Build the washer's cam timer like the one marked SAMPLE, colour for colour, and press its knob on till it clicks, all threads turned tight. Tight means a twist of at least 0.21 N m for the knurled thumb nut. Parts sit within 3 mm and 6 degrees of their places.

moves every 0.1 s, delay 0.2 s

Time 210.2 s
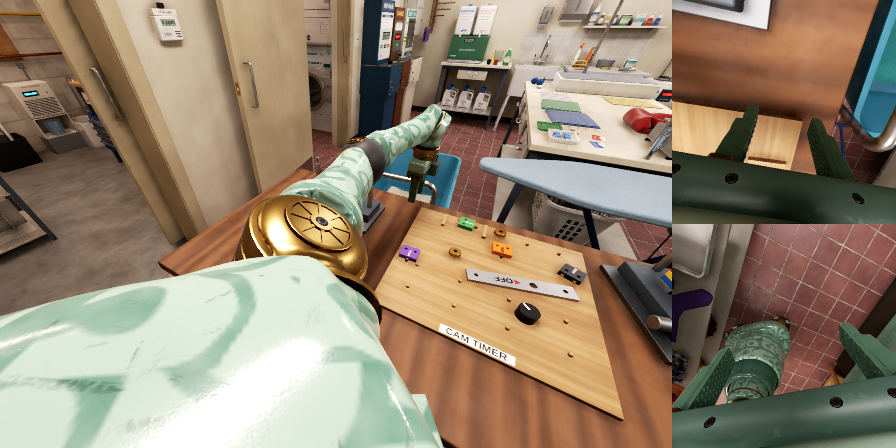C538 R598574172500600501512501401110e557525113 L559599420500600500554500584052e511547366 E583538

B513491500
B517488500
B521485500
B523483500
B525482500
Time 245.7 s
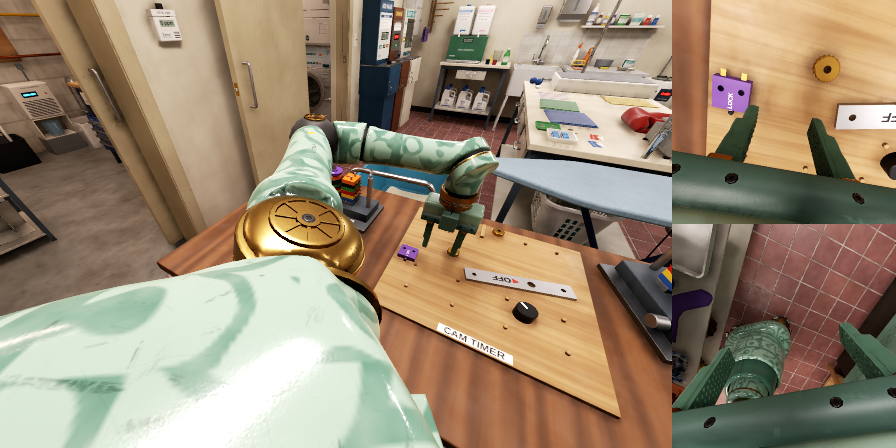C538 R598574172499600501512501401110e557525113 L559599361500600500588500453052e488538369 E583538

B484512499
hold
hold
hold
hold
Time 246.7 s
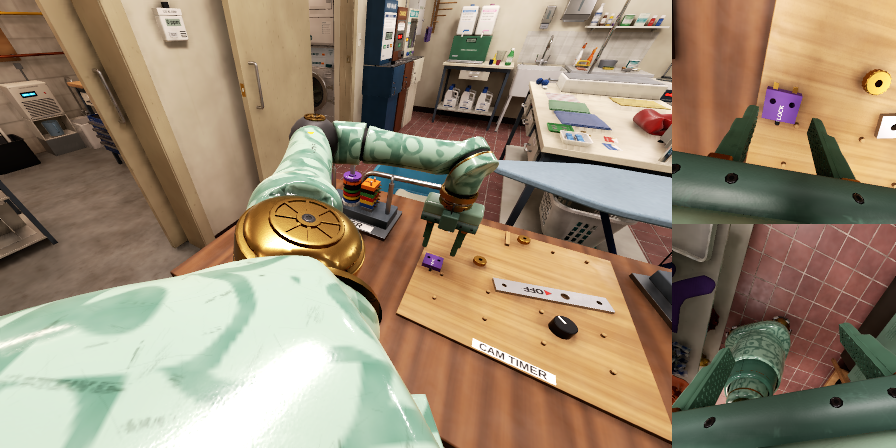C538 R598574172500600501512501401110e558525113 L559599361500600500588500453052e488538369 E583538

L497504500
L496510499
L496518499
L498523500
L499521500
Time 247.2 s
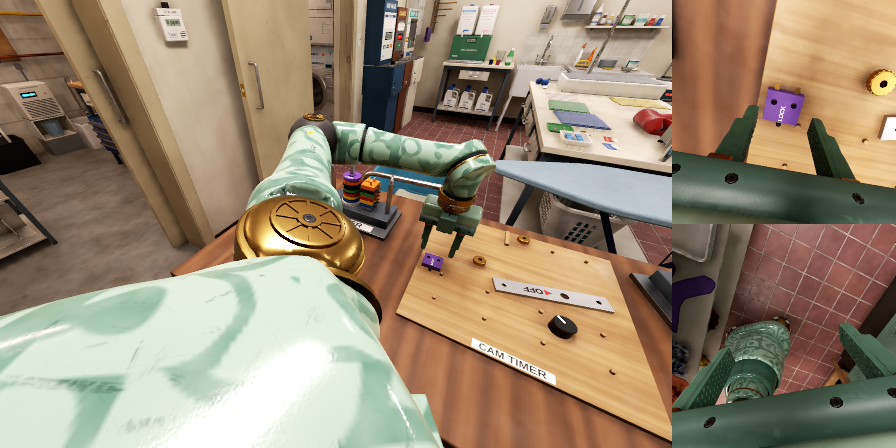C538 R598574172500600501512501401110e558525113 L558601361500600500588500452052e487538369 E583538

L500515500
L500507500
L499503500500500500484
hold
hold
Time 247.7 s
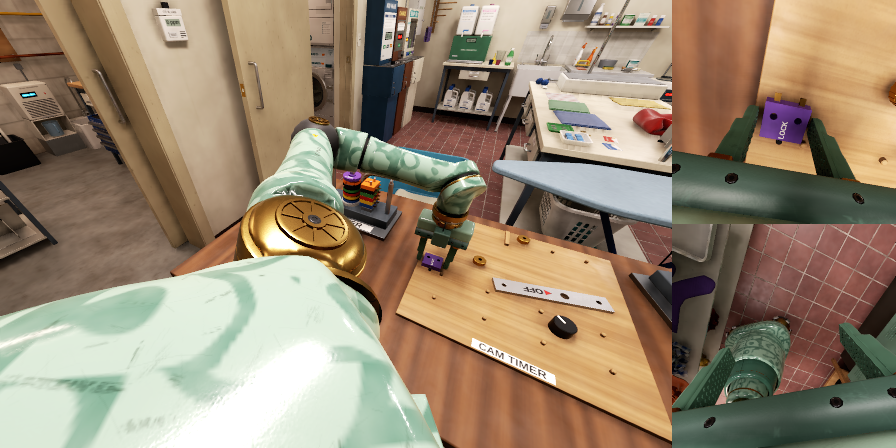C538 R598574172499600501512501401110e557525113 L558610361500600500588500453052e488539369 E583538

hold
L500498500
L500489500
L499476501500501500504
L494460508500510500500
L488448516500521500500
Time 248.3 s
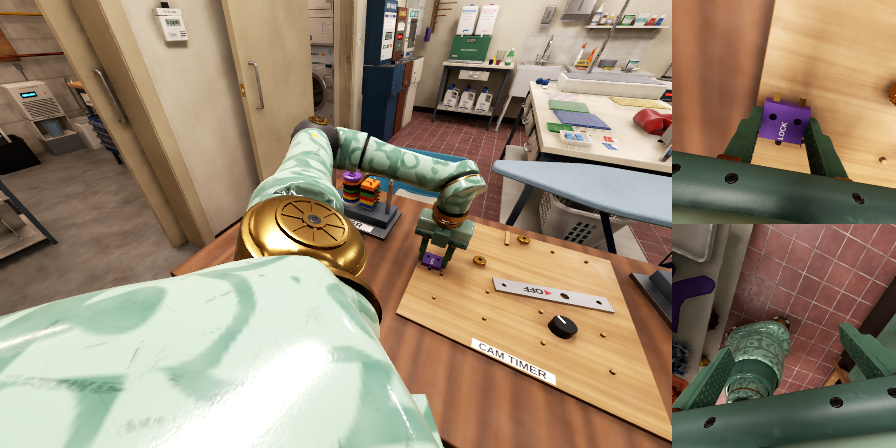C538 R598574172499600501512501401110e557525113 L558609361500600500588500452043e488539369 E583538

L483443524499530500500
L479444528500536500500
L476447531500539500500
L474450535500541501500
L470461541500542501500
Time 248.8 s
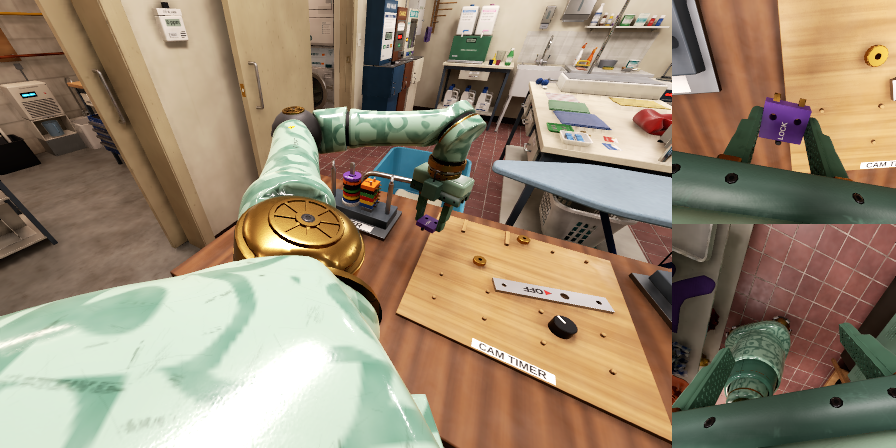C538 R598574172499600501512501401110e558525113 L551583370501600500562500422043e479534368 E583538

L466473547500543500500e483492496
L462487552500542500500
L461498553501540500500
L462508550501536500500
L467515544501531500500
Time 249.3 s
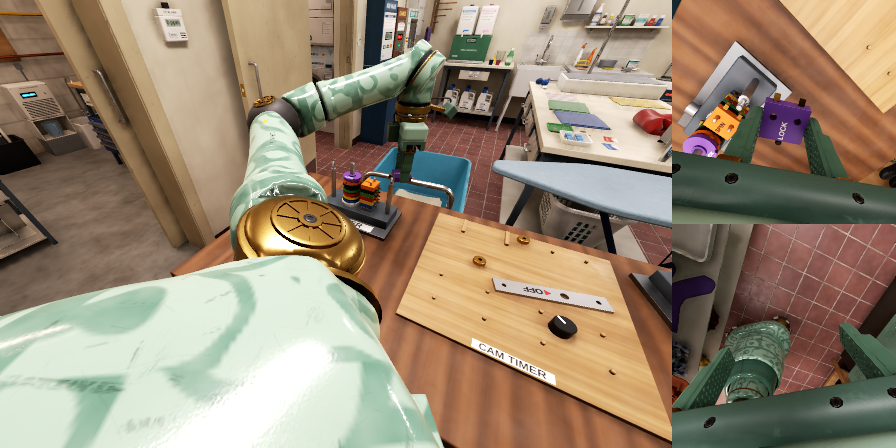C538 R598574172500600501512501401110e558525113 L535566392501600499492499400043e470529366 E583538

L480522527501519500500
L492524511501508500500e497507500
L499515501
L500505499
hold
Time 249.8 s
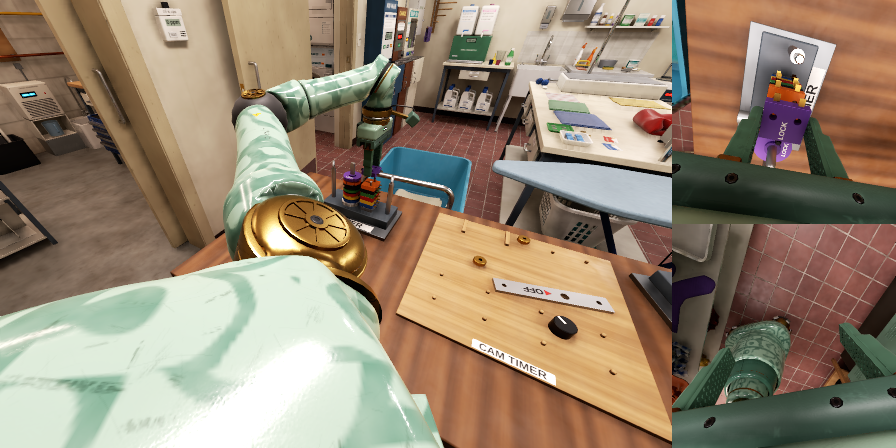C538 R598574172500600501512501401110e558525113 L522574410501600500450500413043e466527364 E583538

hold
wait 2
L500500500
L501500500
hold
hold
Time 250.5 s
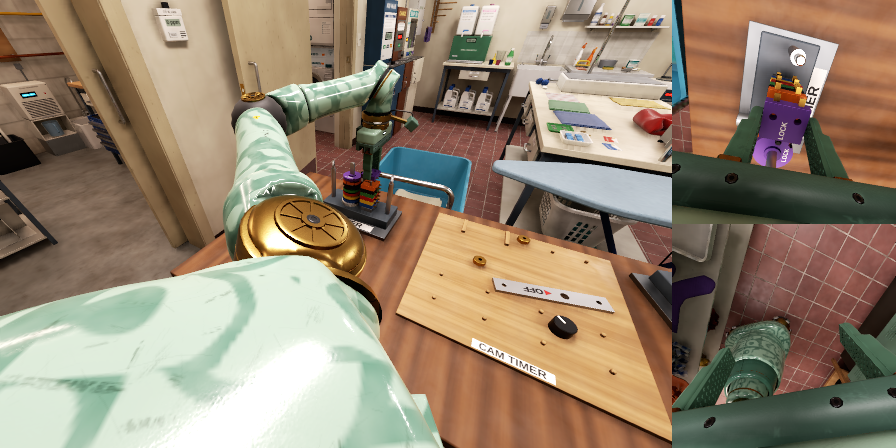C538 R598574172500600501512501401110e558525113 L522575410501600500450501414043e465528365 E583538

hold
L499501500
L499506500500500501500
L499509500
L500511500
L500509500
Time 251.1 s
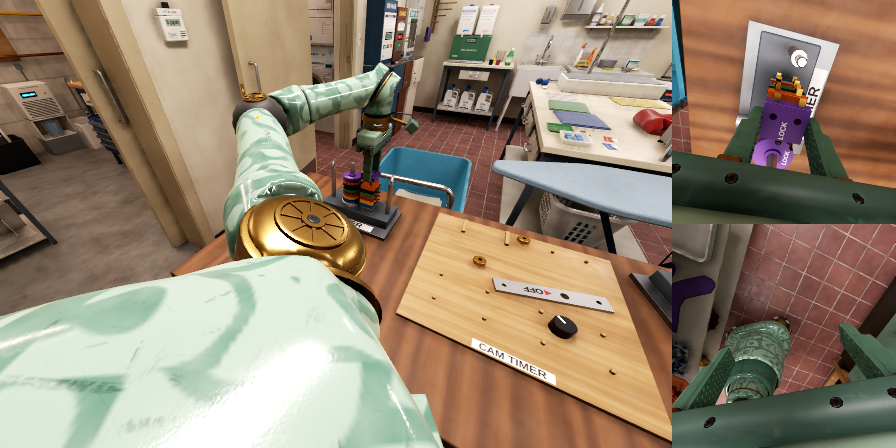C538 R598574172500600501512501401110e558525113 L522577410500600500450500414043e466528365 E583538

hold
hold
hold
L499499500500500500510
L499500500500500500509
hold
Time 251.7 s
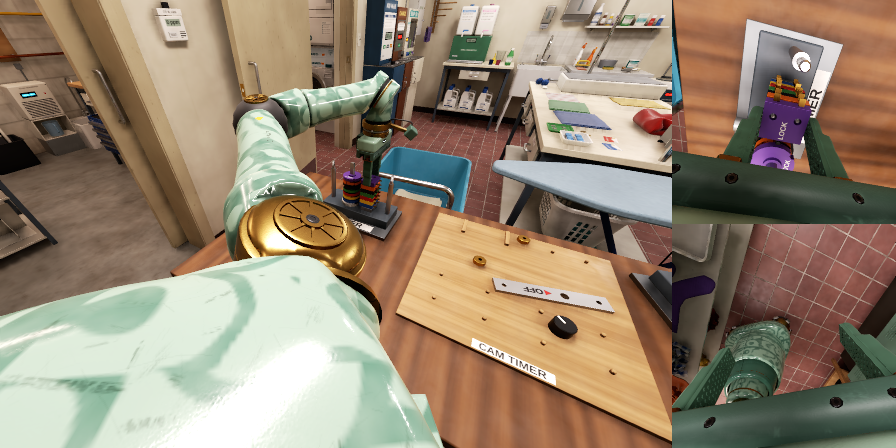C538 R598574172500600501512501401110e558525113 L522580410500600500450500414043e466529365 E583538

hold
L500494500
L500485499
L502472497
L506459495500499500500
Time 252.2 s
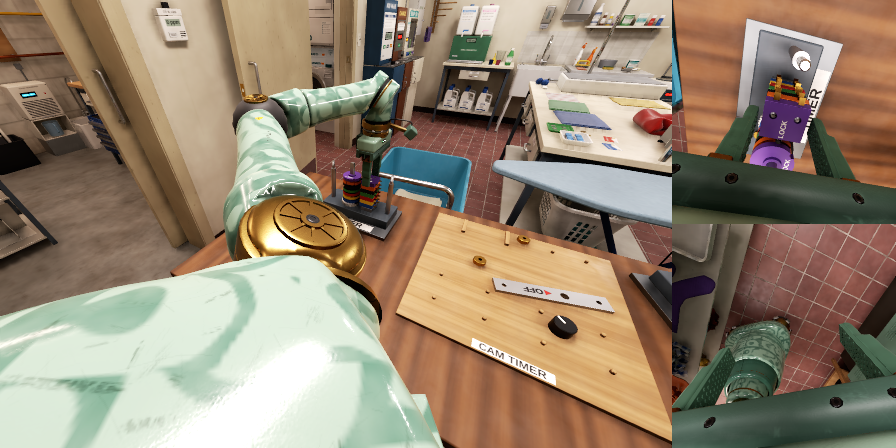C538 R598574172500600501512501401110e558525113 L522579410500600500450500414052e466529365 E583538

L519461486500498500500
L535477473500497500500
L546492463500497500500
L550498461500496500500
L549501461500496500500
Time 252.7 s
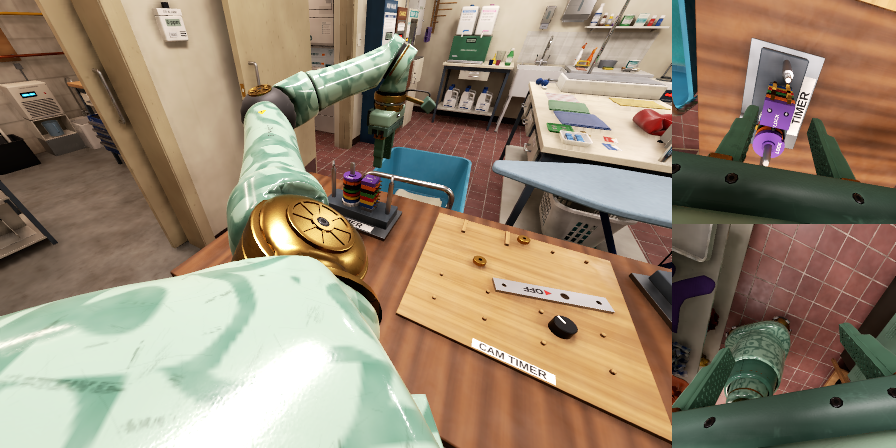C538 R598574172500600500512501401110e558525113 L530564404500600501452501412052e471526366 E583538

L549505461499496500500
L548511462499496500500
L547517463500496500500e541521500
L546520464500496499493e537514497
L545522464500496499500e537510495
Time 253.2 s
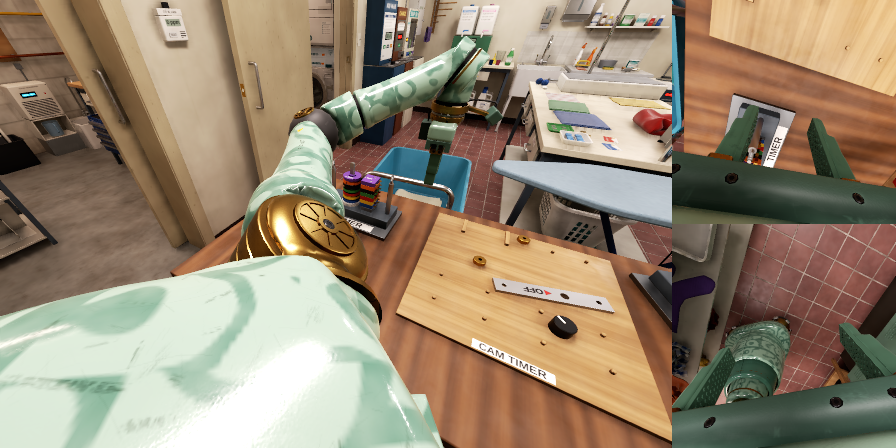C538 R598574172500600500512500401110e558525113 L556565384499600500459500409052e490536369 E583538

L544526465500496500500e537508493
L544527466500496500500e537507491
L544526466500496499500e539510488
L544526465500496499500e540513484
L543527465500496499500e541512481
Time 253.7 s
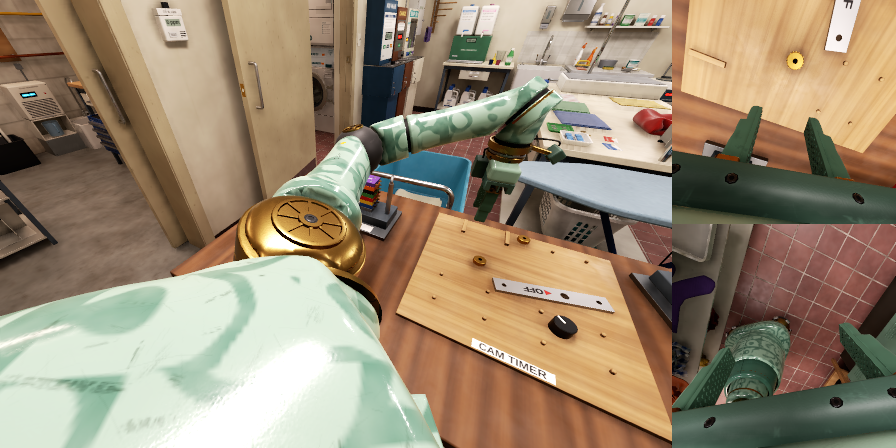C538 R598574172500600500512500401110e557525113 L580578366499600500466500406045e511542366 E583538

L544527466500496499500e542513477
L543527466500496499500e539511475
L542527466500496500500e539508471
L536522472500497499500
L526517480499498499500
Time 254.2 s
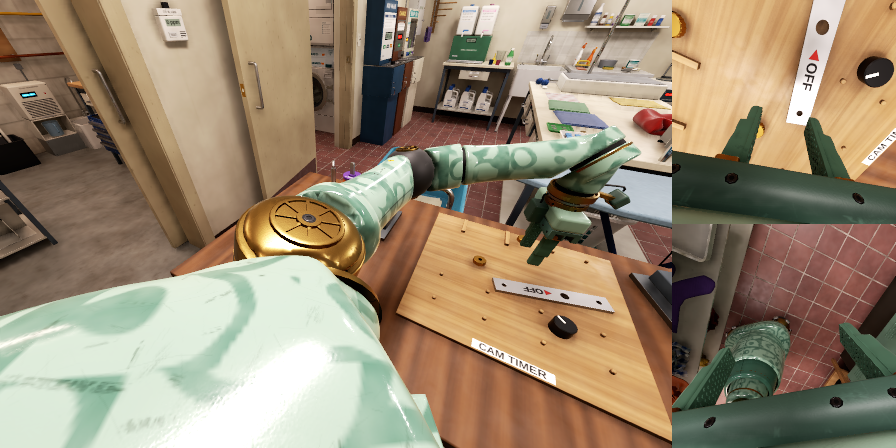C538 R598574172500600500512500401110e557525113 L603592348499600501473500404045e533548355 E583538

L514510489
L506504496500499499500
hold
hold
hold
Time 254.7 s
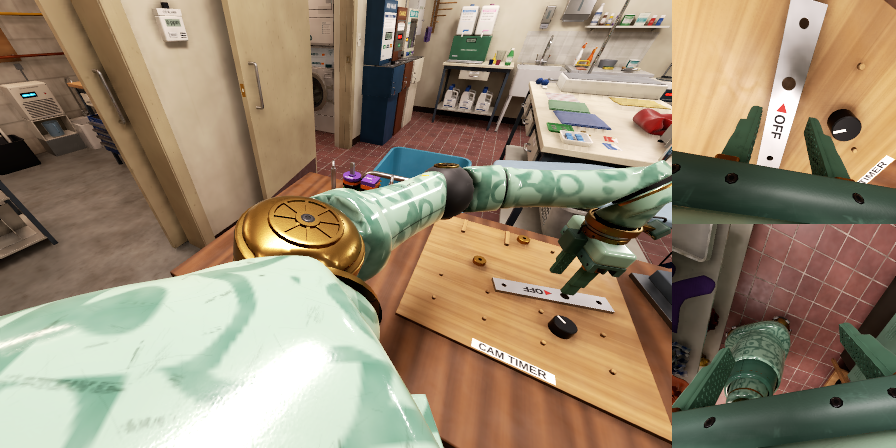C538 R598574172500600500512501401110e557525113 L616599338500600500476500403045e544550346 E583538

hold
L498505501
L498511501
L498519500
L499524500500501500500
L499522500
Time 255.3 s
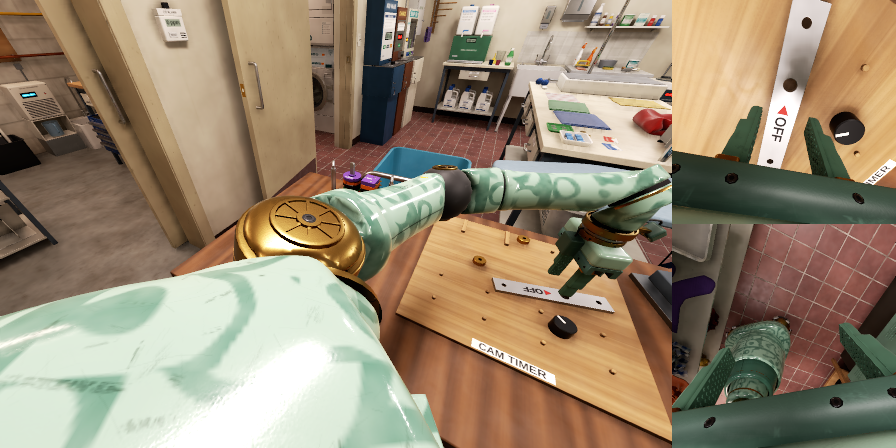C538 R598574172499600501512501401110e558525113 L615602339500600500477500403045e544552346 E583538

L499515500
L499507500
L499502500500500500460
L500500500500500500460
L500500499500500500462
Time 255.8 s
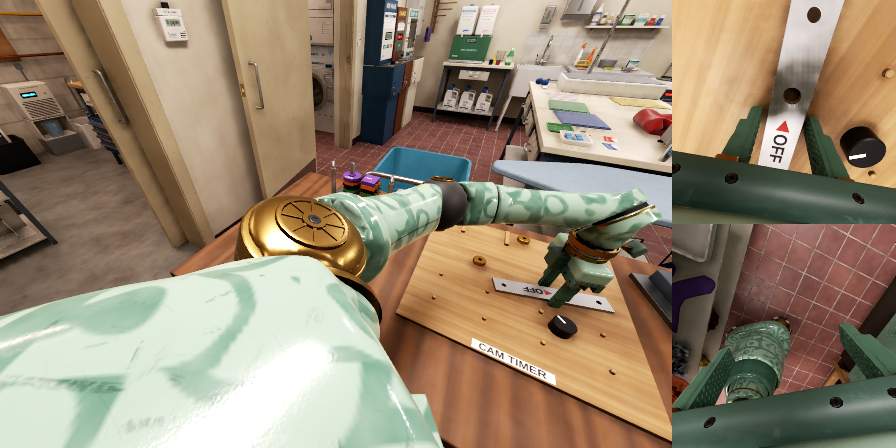C538 R598574172499600501512501401110e557525113 L615611339500600500476500403045e543556345 E583538

hold
L500498500
L500490500
L497478501500498500500
L486465508500489500500
L474457517500479500500
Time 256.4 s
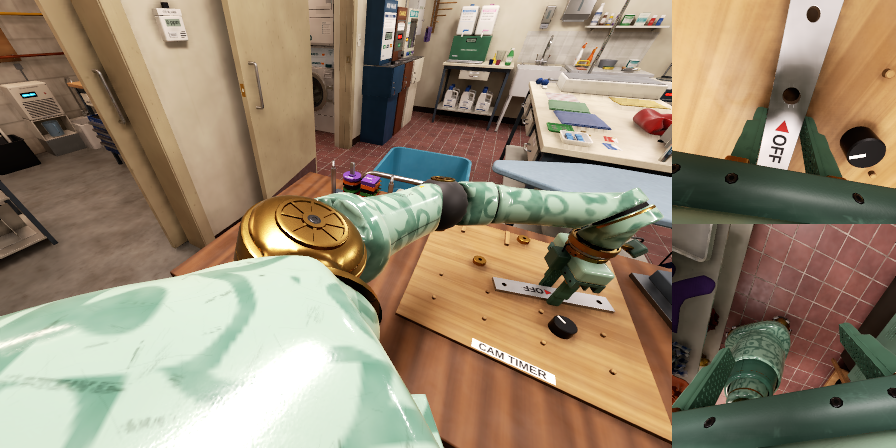C538 R598574172499600501512501401110e557525113 L615610339500600500476500403035e543556345 E583538

L463458525500469500500
L456462529500464500500
L453466530500461500500
L453466530499461501500
L452466531499461501500
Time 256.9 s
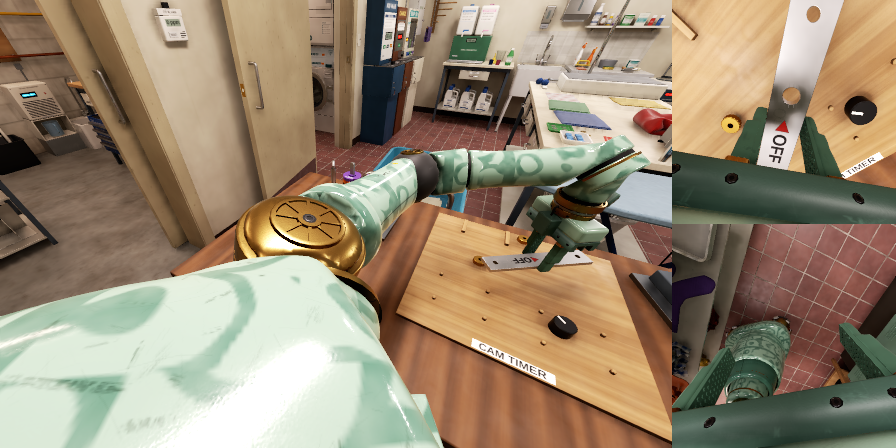C538 R598574172499600501512501401110e557525113 L601591348501600500517500401035e530548357 E583538

L452465531500461501500
L452466531500460501500
L451469531500460500500
L449475533500460500500
L447482534500460501500
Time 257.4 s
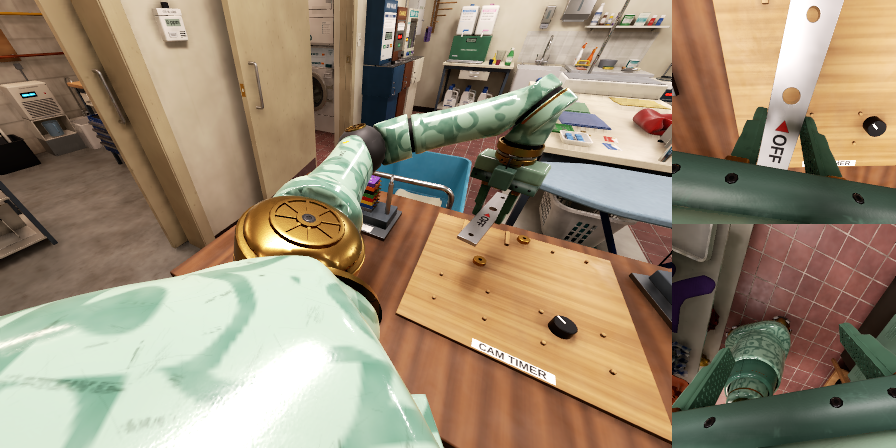C538 R598574172499600501512501401110e557525113 L577574363500600500577500436035e508540367 E583538

L446490535500460501500
L445496535500460501500
L444499536500460500500e449488494
L444500535501461500500
L445501535501462500500
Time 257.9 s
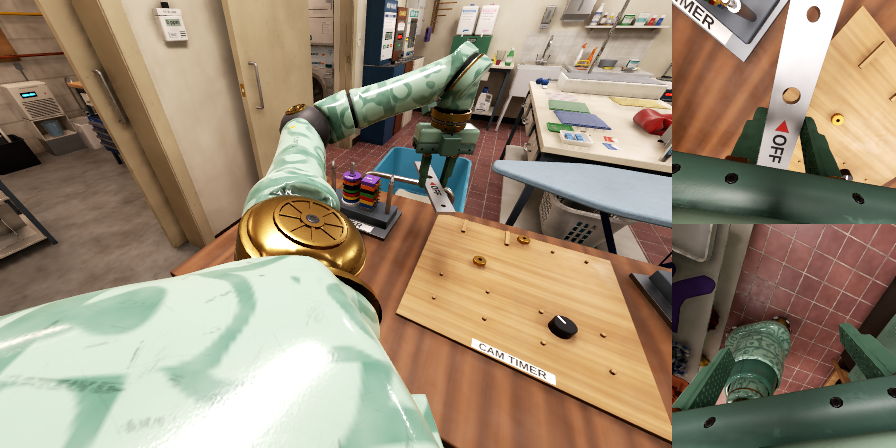C538 R598574172499600501512501401110e557525113 L549566381500600500600500503035e481533368 E583538

L446501535500462501500
L447500534500462500500
L450500533501464500500e475501490
L461500525500472501500e484503493
L474500516500482501500
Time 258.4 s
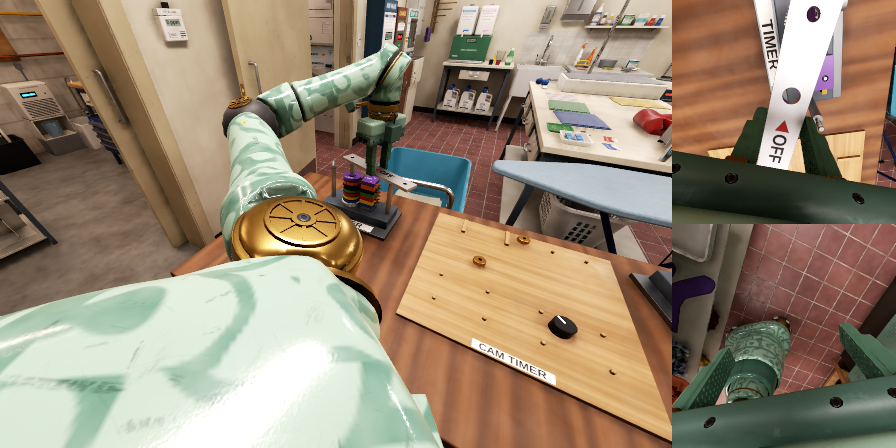C538 R598574172499600501512501401110e557525113 L520567399501600500574499568035e460529363 E583538

L488499508501491501500
L496499502
L499498500500500500500
hold
hold
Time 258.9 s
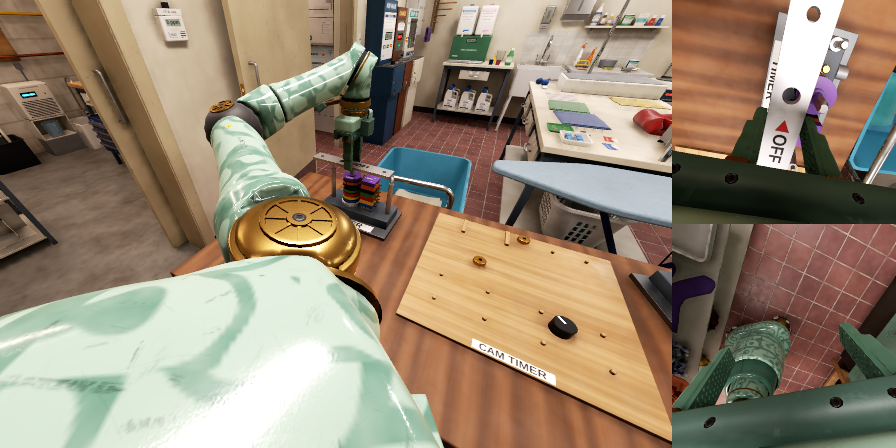C538 R598574172499600501512501401110e558525113 L508568406500600501550499587035e455530360 E583538

L501499499
L502499501
L503499503
L504499504
L505499503
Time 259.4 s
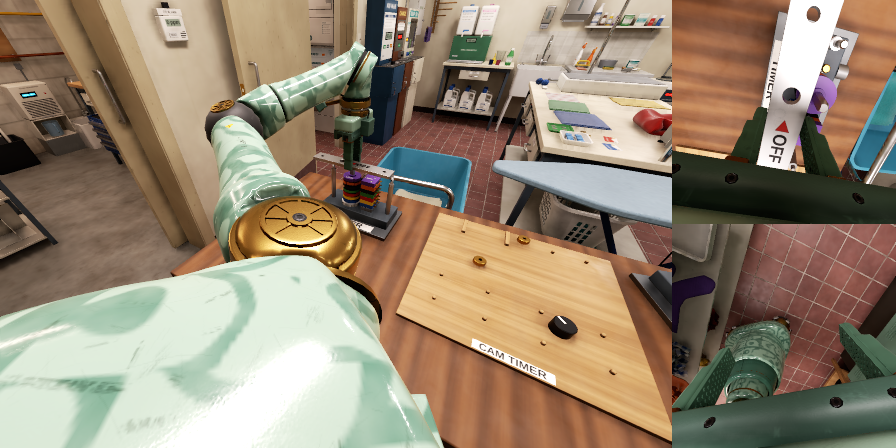C538 R598574172500600501512501401110e558525113 L508567407500600501550500587035e456530361 E583538

L505499503
L504499504
L503498504
L504498504
L504499503
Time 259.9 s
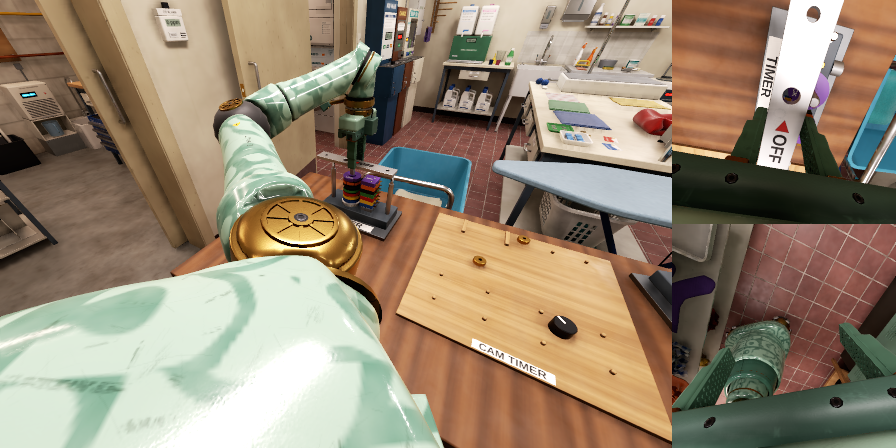C538 R598574172500600501512501401110e558525113 L511568409500600500550500587035e459530362 E583538

L504499503
L504499504
L504499504
L504500503
L504499503
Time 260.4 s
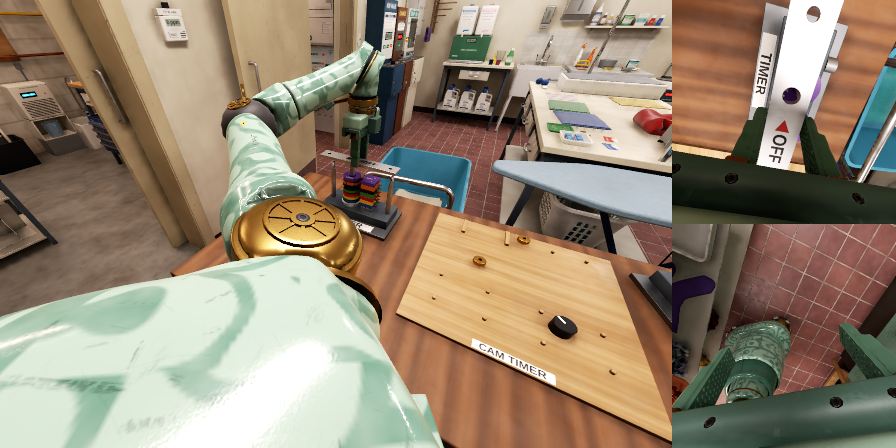C538 R598574172500600501512501401110e558525113 L513567411500600500550500587035e462530363 E583538

L504499504
L504499504
L502502502500501500500
L500503501
L500504500
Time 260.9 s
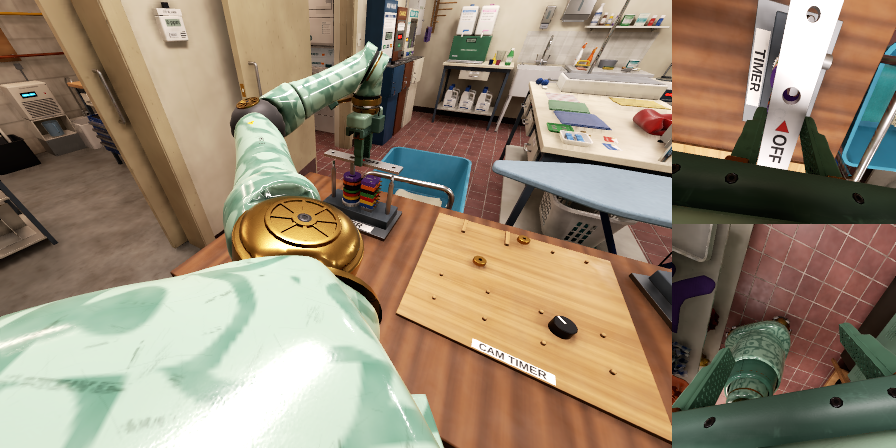C538 R598574172500600501512501401110e558525113 L515568413500600500550500587035e465530364 E583538

L500504499
L500505499
L499505500
L499504500
L499504500
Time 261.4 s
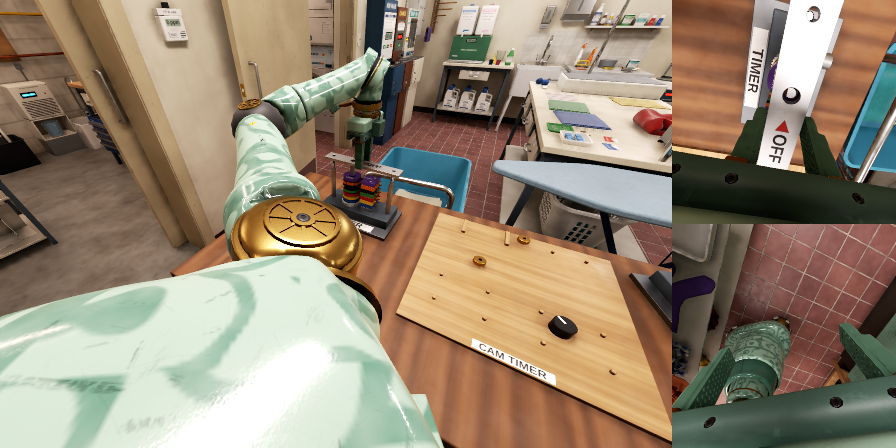C538 R598574172499600501512501401110e558525113 L516571413500600500551500586035e465531364 E583538

L499505499
L500505499
L500505500
L500504500
L499504500
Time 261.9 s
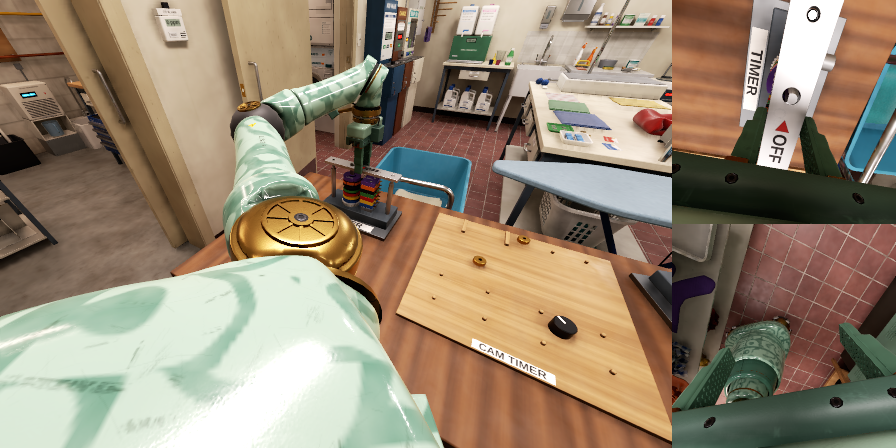C538 R598574172499600501512501401110e558525113 L516574413500600500551500586035e464532364 E583538

L499504500
L500505499
L500505499
L500504500
hold
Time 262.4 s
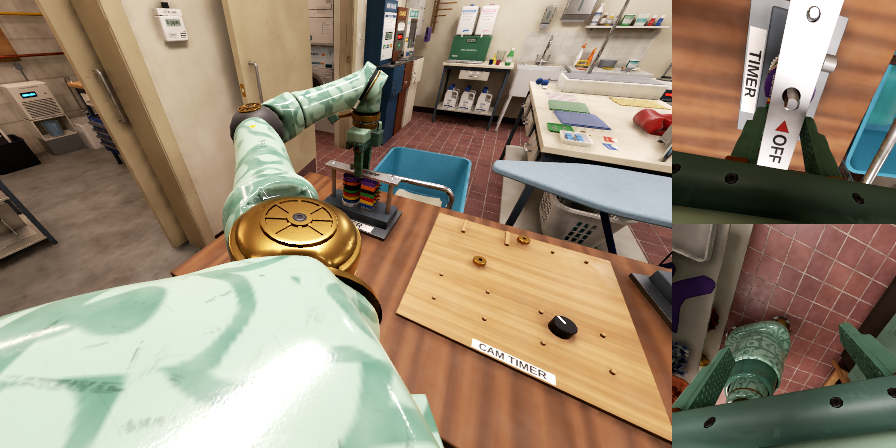C538 R598574172500600501512501401110e558525113 L516577413500600500551500586035e464532364 E583538

hold
hold
L499501500501500500510
L499501500501500500509
L499500500500500501500
hold
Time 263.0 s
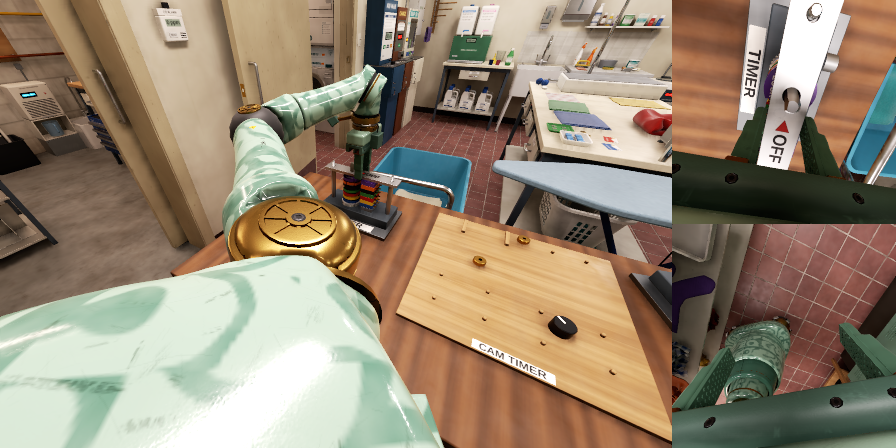C538 R598574172500600501512501401110e558525113 L516578414501600500551499586035e463533364 E583538

hold
hold
L500495499
L500486499
L504475496e504497501
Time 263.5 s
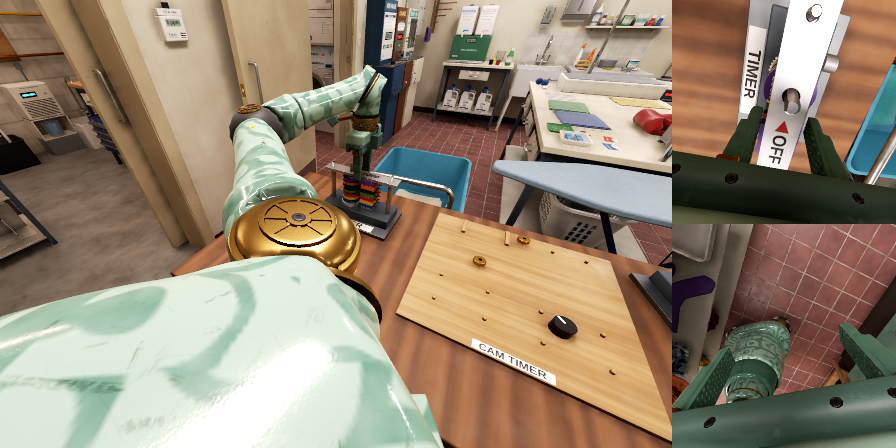C538 R598574172499600501512501401110e558525113 L516578414500600500551500586044e464533364 E583538

L512465491
L524468482
L538483471
L547495464500499500500
L550498463
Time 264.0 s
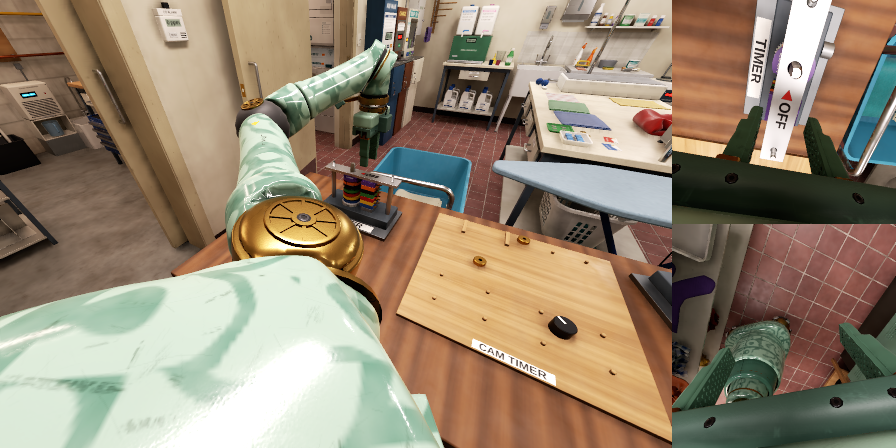C538 R598574172500600500512501401110e558525113 L521565410501600501551499586044e467530365 E583538

L549500463
L549503463
L548511463499500500493
L546519466
L543527468500500500500
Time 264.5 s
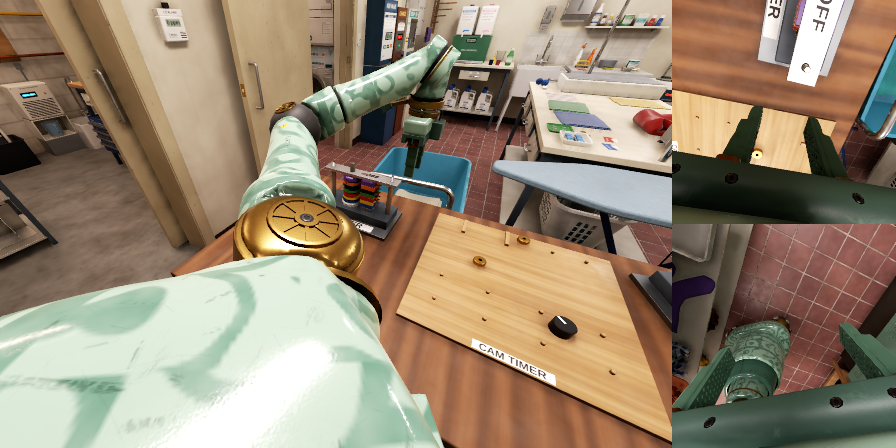C538 R598574172500600500512501401110e558525113 L547565391500600501550499587044e482533369 E583538

L539534470500499500500
L537539471
L537541472
L536541473e532524493
L535540474
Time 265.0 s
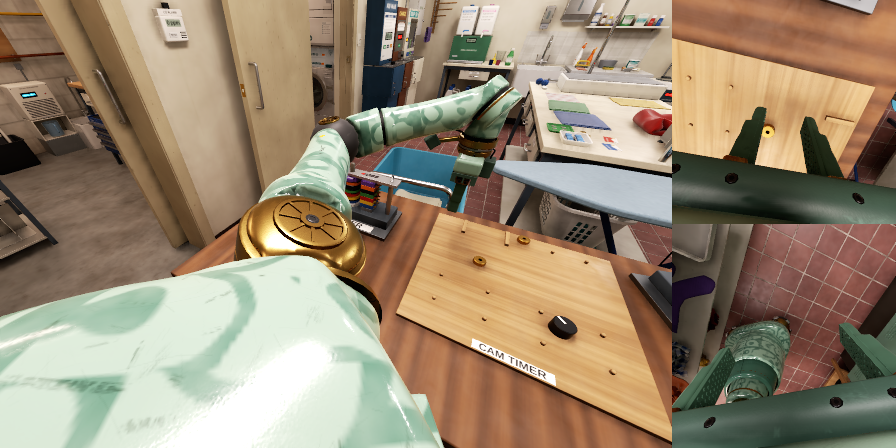C538 R598574172500600500512501401110e558525113 L569580375499600500549500587037e499539369 E583538

L530534478
L521523484
L511513491
L504505497
hold
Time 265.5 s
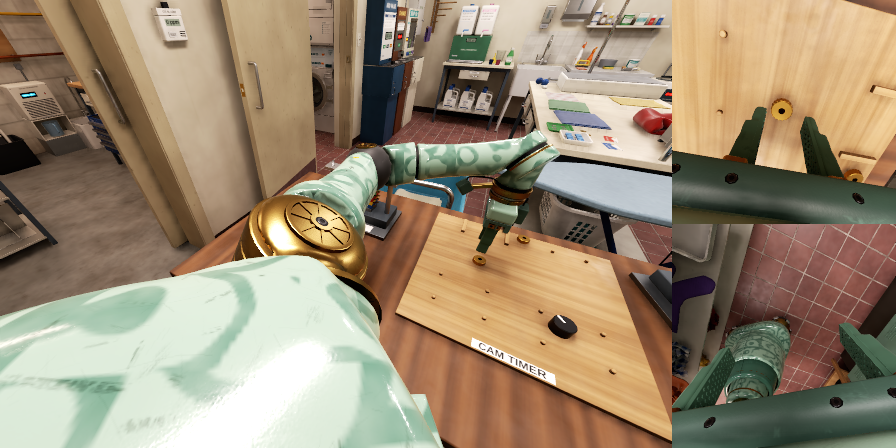C538 R598573172500600501512501401110e557525113 L585598363499600500549500587037e514550364 E583538

L500499500
hold
L500505500
L499515500
L499522500500499500500
L499523501
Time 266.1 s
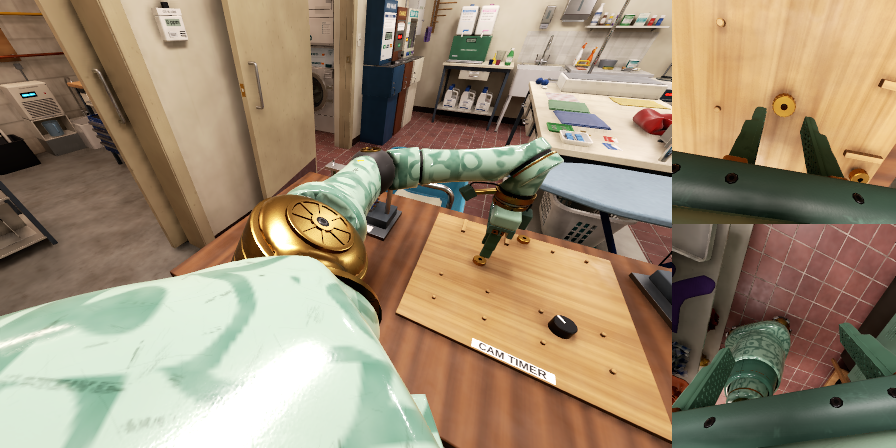C538 R598573172500600501512501401110e557525113 L587600362500600500549500587037e515551364 E583538

L500518500
L500510500
L500503500500500500484
hold
hold
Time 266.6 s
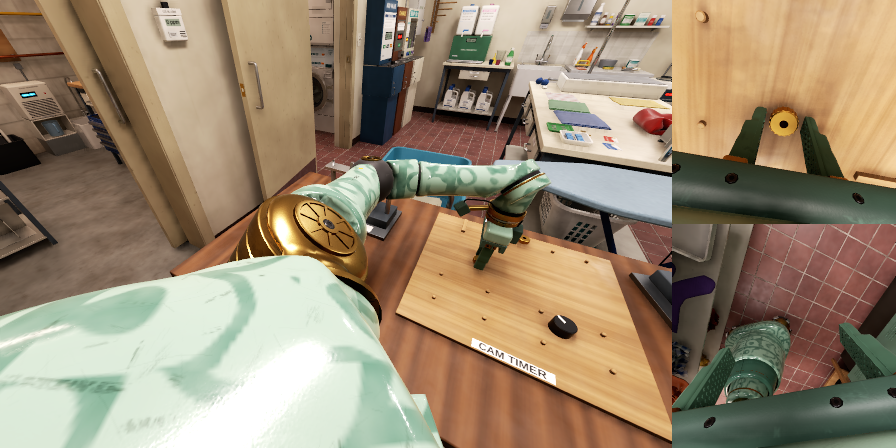C538 R598573172499600501512501401110e557525113 L587609362500600500548500588037e515555363 E583538

hold
L499493500
L499484500
L494471504500497500500
L484458512500491500500
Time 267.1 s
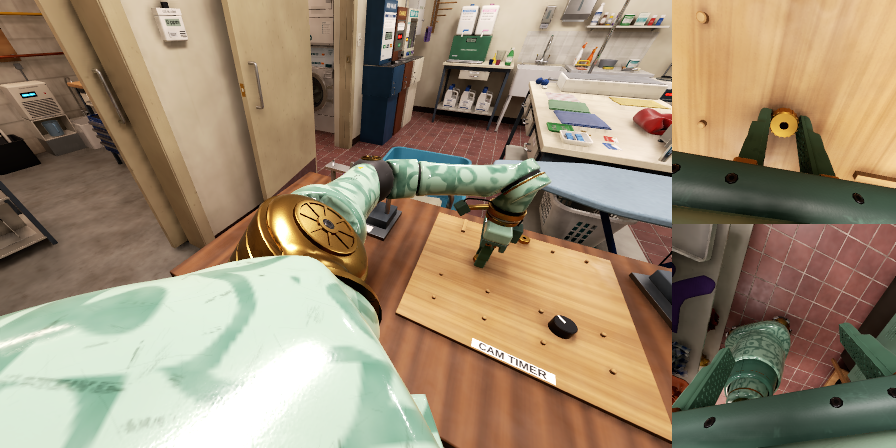C538 R598573172499600501512501401110e557525113 L587608362500600500548500588027e515555363 E583538

L473452520500485500500
L465454526500480500500
L461457529500477500500
L460457530500477501500
L458458531499477501500
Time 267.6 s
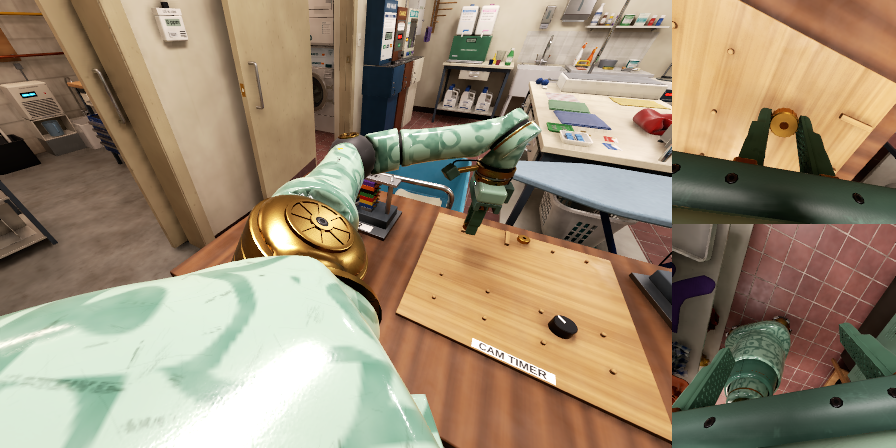C538 R598573172499600501512501401110e557525113 L575587371501600501526499596027e506545367 E583538

L457461532500476500500
L455468533500476500500
L452476536500476501500
L449485538500476501500
L448493539500476500500
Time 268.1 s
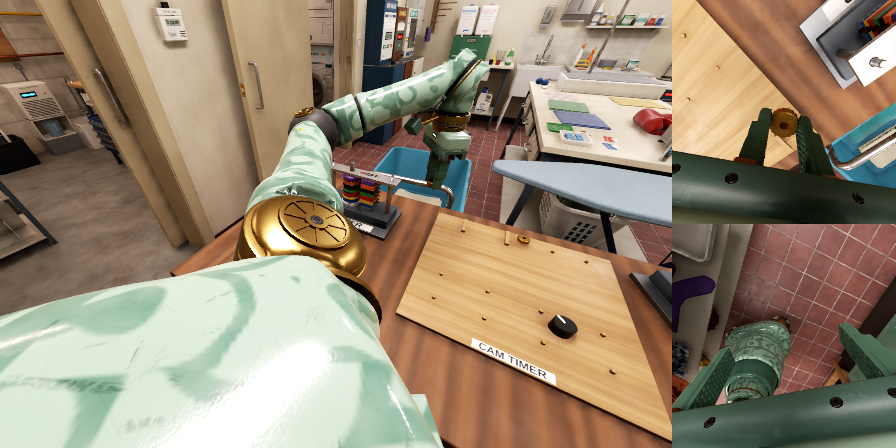C538 R598573172499600501512501401110e557525113 L553568387501600500484500599027e488535369 E583538

L447498539500477500500
L447500539501477500500
L448501538501477501500
L448501538501477501500e483498495
L449501538500477500500
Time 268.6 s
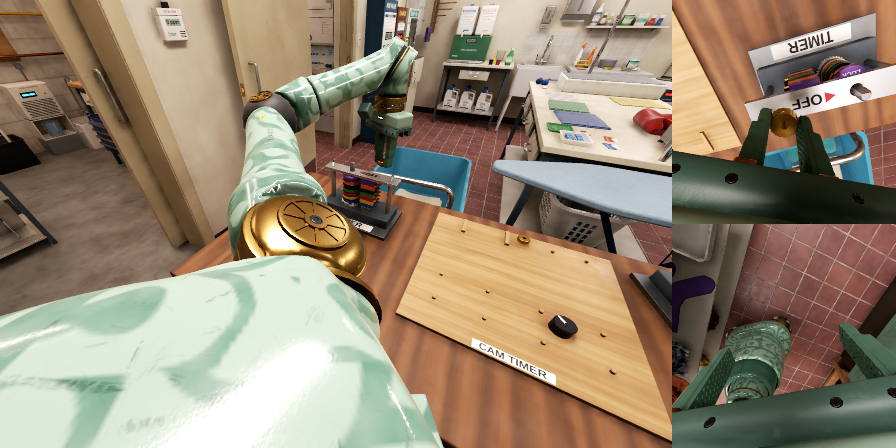C538 R598573172499600501512501401110e557525113 L525565407501600500445500583027e470528366 E583538

L449501538500478500500
L456500533501481501500
L468500524501486501500
L482500513501492501500
L493500505
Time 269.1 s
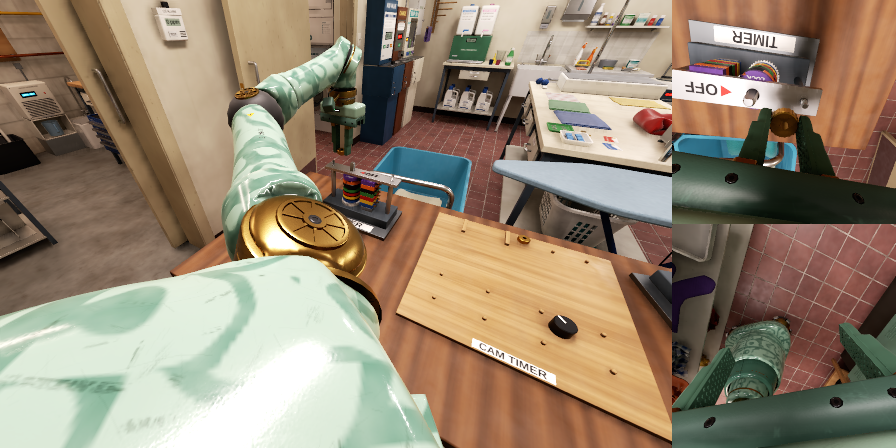C538 R598573172500600501512501401110e558525113 L500566425501600500417501556027e465526364 E583538

hold
hold
hold
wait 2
L500501499
L499502497
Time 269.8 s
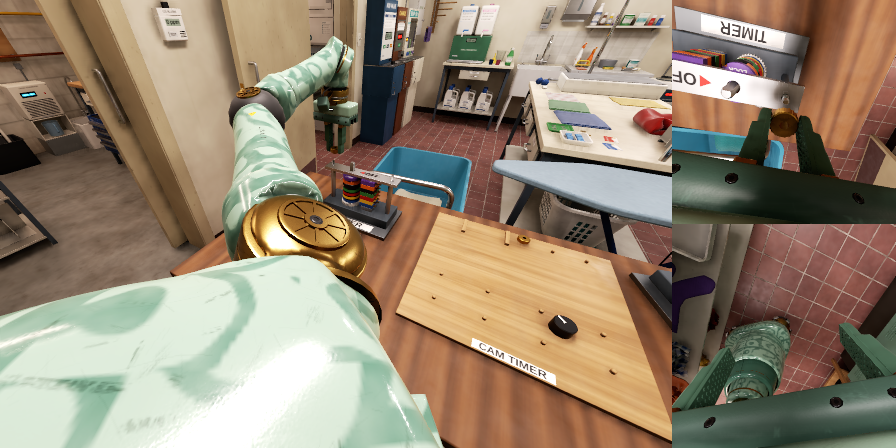C538 R598573172500600501512501401110e557525113 L497566427500600501415500553027e465526364 E583538

L498503496499500500500
L497504496
L497504497
L498504498
L499505498
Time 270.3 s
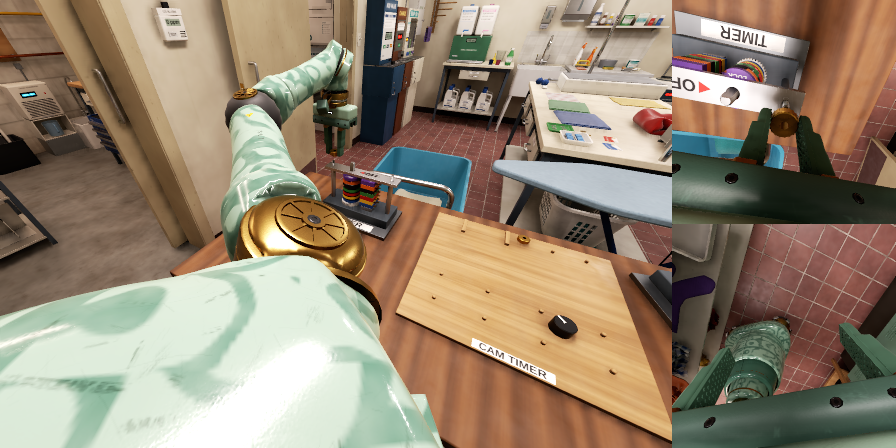C538 R598573172500600501512501401110e557525113 L496568426500600500415500553027e464527364 E583538

L499505498499500500500
L499505498
L499505499
L500505500
L500505500
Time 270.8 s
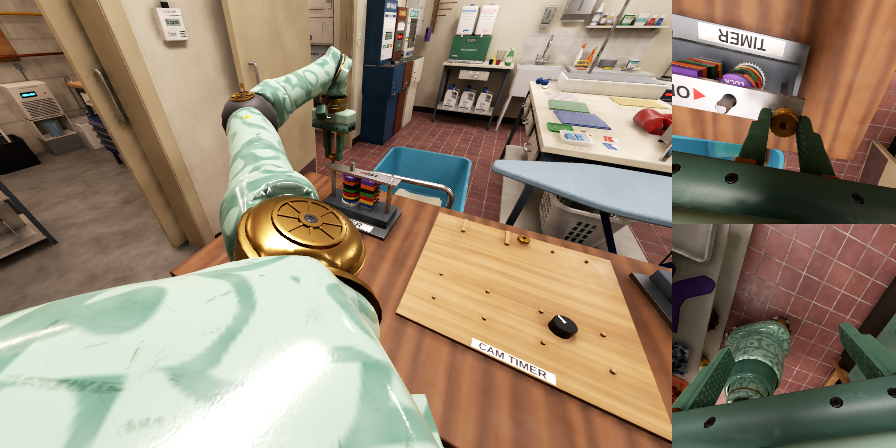C538 R598573172500600501512501401110e557525113 L496571425500600499415500553027e462528363 E583538

L500506500
L500505500
L500504500
hold
L500499500
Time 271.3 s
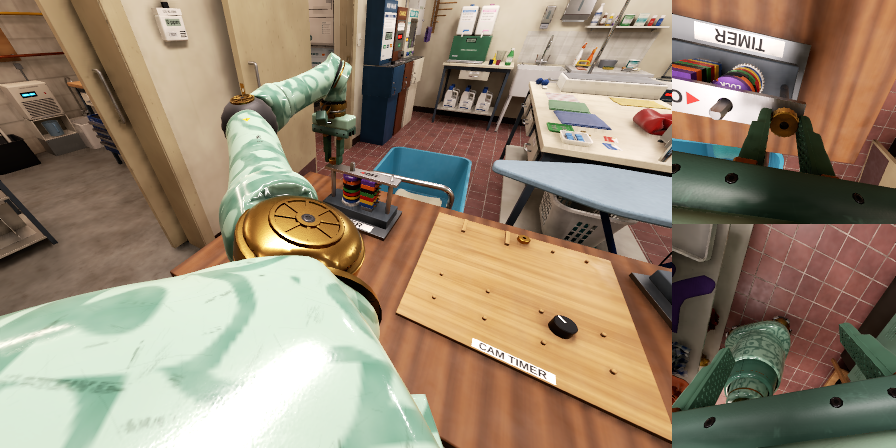C538 R598573172500600501512501401110e558525113 L496574425500600499415500553027e462529363 E583538

hold
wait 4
L501500500500505500490
L501500500500525499500
L501501500500545499500
L500502500500554499500
